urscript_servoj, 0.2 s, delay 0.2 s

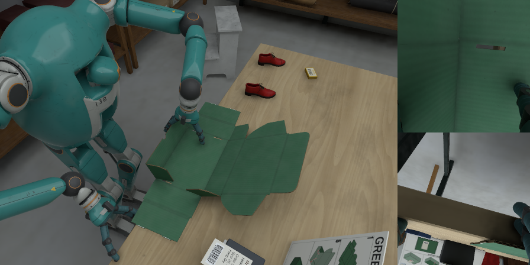R joints 11 77 -44 131 -3 -60 -18, 383 -362 788, 72 -13 -68, -7 97 -25, 126, tips 0 -80 141, 12 70 147, -12 73 146. L joints 84 37 -80 95 -93 81 72, 410 49 827, -14 0 -99, 99 -5 -14, 126, tips 0 74 146, 12 -74 147, -12 -74 147. Torso joints 471. Base. Camera 721 -620 1674, -23 62 -75, 94 34 -1
servoj([0.1950, 1.3503, -0.7738, 2.2939, -0.0588, -1.0489, -0.3141]) # right
rq_move(0) # right
set_thumb([0.000, -0.080, 0.141]) # right
set_index([0.012, 0.070, 0.147]) # right
set_middle([-0.012, 0.073, 0.146]) # right
servoj([1.4679, 0.6451, -1.3877, 1.6535, -1.6283, 1.4201, 1.2559]) # left
rq_move(0) # left
set_thumb([0.000, 0.074, 0.146]) # left
set_index([0.012, -0.074, 0.147]) # left
set_middle([-0.012, -0.074, 0.147]) # left
set_torso([0.471])
set_base([0.000, 0.000, 0.0000])

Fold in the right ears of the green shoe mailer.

servoj([0.1832, 1.3367, -0.7679, 2.2810, -0.0864, -1.0192, -0.3009]) # right
rq_move(28) # right
set_thumb([0.000, -0.054, 0.150]) # right
set_middle([-0.012, 0.069, 0.147]) # right
servoj([1.4696, 0.6432, -1.3855, 1.6437, -1.6234, 1.4205, 1.2467]) # left
rq_move(12) # left
set_thumb([0.000, 0.065, 0.149]) # left
set_index([0.012, -0.073, 0.147]) # left
set_middle([-0.012, -0.073, 0.147]) # left
set_base([0.000, 0.000, -0.0002])
